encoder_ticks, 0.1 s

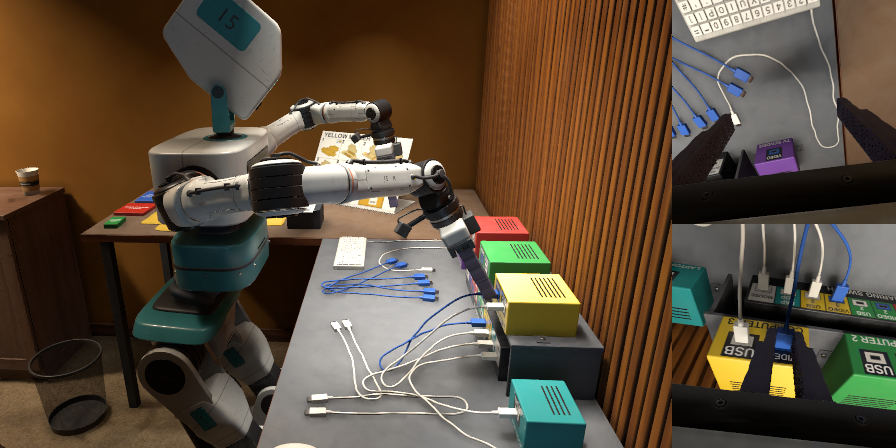R joints 111 40 -112 87 85 -61 49, 644 -233 166, 50 1 -87, -2 100 1, 20. L joints 121 67 -109 108 97 -86 34, 467 340 183, 21 -2 -98, 9 100 0, 128. Torso joints 311. Base. Camera 454 -1187 634, -10 94 -33, 99 10 -2
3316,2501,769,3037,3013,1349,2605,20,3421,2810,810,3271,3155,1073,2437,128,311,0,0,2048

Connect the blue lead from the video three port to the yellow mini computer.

3315,2501,770,3035,2997,1362,2611,0,3419,2807,809,3268,3155,1074,2436,128,311,0,0,2048
